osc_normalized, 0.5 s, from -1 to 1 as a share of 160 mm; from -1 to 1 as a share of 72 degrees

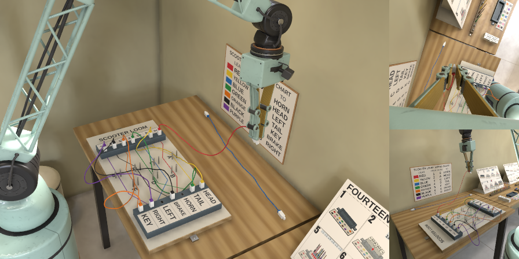R 413 -601 314, -14 -6 -99, -89 44 10, 12. Camera -566 -784 1029, 75 30 -59, 39 -92 4

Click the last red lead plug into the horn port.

[-0.496, 0.402, 0.274, 0.199, -0.130, 0.050, 1.00]
